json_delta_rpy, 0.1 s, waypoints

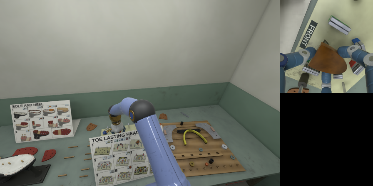R 558 207 81, -1 0 -100, 100 3 -1, 42, tips 0 -28 146, 25 15 146, -26 15 146. Base. Camera 28 137 809, 82 -14 -56, -16 -99 0

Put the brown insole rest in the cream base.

{"arm": {"position": {"x": -1.2, "y": -0.8, "z": -4.8}, "rotation": {"roll": -0.1, "pitch": -0.5, "yaw": 1.0}, "grip": 0.19, "thumb": {"thumb_x": 0.0, "thumb_y": 13.6, "thumb_z": -5.2}, "index": {"index_x": -21.0, "index_y": -9.3, "index_z": -9.0}, "middle": {"middle_x": 21.8, "middle_y": -9.5, "middle_z": -9.1}}, "base": {"forward": -0.1, "left": 0.0, "turn_left": 0.0}}
